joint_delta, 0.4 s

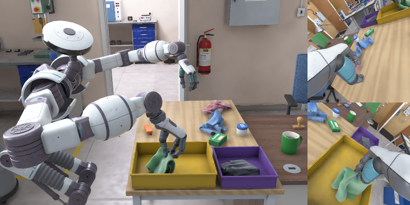R joints 141 82 -99 120 77 -72 41, 651 -415 104, -15 0 -99, 99 -1 -15, 0, tips 16 42 153, 31 59 154, 6 63 155. L joints 120 61 -71 99 97 -68 -13, 781 279 155, 0 0 -100, -64 76 0, 41, tips 21 -27 153, 30 -88 155, 6 -88 154. Torso joints 278. Base. Camera 621 -1490 757, -3 93 -37, 100 2 -3

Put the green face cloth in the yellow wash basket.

R495492502489493509501500t509529490i497483492m501490495 L500500500500500500500501t500500500i500500500m500499500 B500500500
